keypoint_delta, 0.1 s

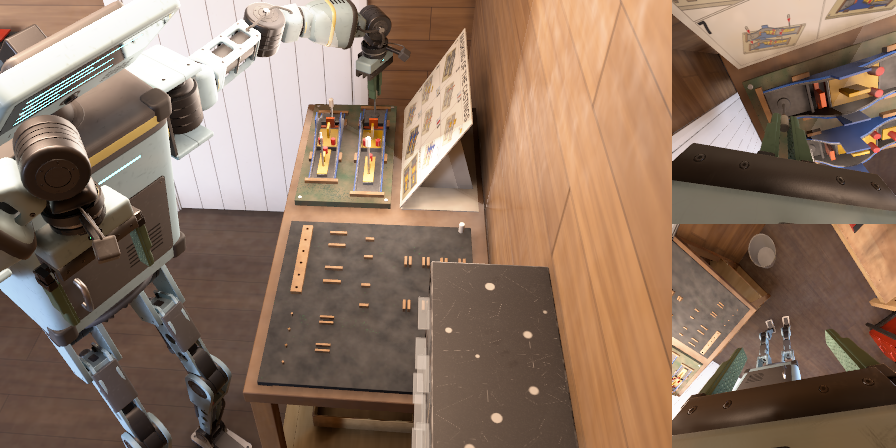R -320 634 545, 0 100 0, -61 0 -79, 110. L 61 1023 1547, 0 100 0, -59 0 -81, 11. Base. Camera 1124, -3 70 71, 100 5 0

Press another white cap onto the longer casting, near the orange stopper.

R500500500 L500506500507500509493500491 B500500500
